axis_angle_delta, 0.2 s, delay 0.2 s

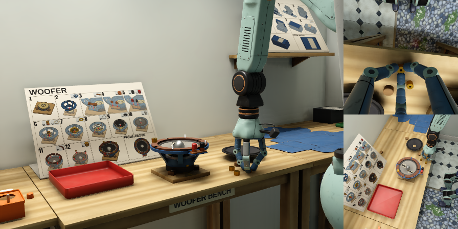R 352 -22 17, 0 0 -100, 45 89 0, 12, tips 0 -14 147, 13 7 146, -11 7 147. Base. Camera -349 746 321, 81 -57 -14, -58 -82 -3

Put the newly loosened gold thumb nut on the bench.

position: 0.0 0.0 0.0; gripper: 2.4; thumb: 0.0 -0.7 0.0; index: 0.6 0.4 0.0; middle: -0.7 0.3 0.0
base: 0.0 0.0 0.0
